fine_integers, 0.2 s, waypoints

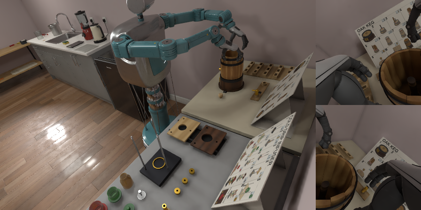R 601 115 1017, -4 20 -98, 98 18 0, 58, tips 15 10 124, 23 83 125, 6 84 125. L 590 292 1014, -1 -21 -98, -100 2 0, 63, tips 15 -8 125, 24 -86 126, 7 -86 125. Base. Camera 899 -987 1575, -54 60 -60, 82 53 -21
60109,11481,101712,-19062,-22862,-1957,5833,1499,1014,12422,2333,8313,12509,613,8381,12481,58957,29193,101385,20865,-21311,2191,6315,1492,-793,12461,2375,-8610,12563,670,-8606,12515,0,0,0

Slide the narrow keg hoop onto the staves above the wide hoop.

59672,11855,103116,-17806,-23989,-1591,3592,1496,2244,12422,2334,7038,12509,614,7201,12482,58954,29182,101378,20865,-21312,2191,6353,1492,-853,12465,2371,-8633,12563,664,-8614,12509,-7,18,-1
